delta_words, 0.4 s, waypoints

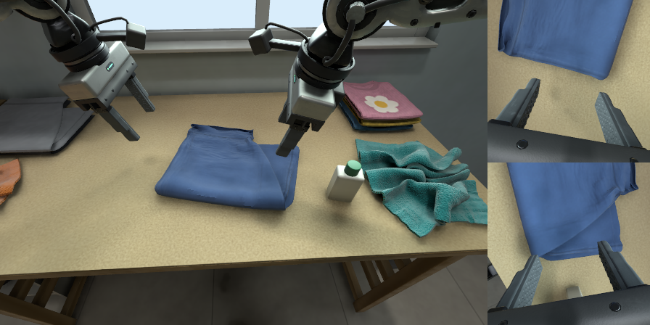R 72 247 312, -20 96 19, 14 -16 98, 68. L -197 247 352, 24 96 12, -15 16 -98, 67. Base. Head 0 46. Camera 405, 0 72 70, 100 0 0

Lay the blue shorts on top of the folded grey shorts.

R right 9 up 10 near 32 tipnear 1 tipright 1 L left 9 up 11 near 29 tipnear 1 tipleft 1 open 3 B500500500
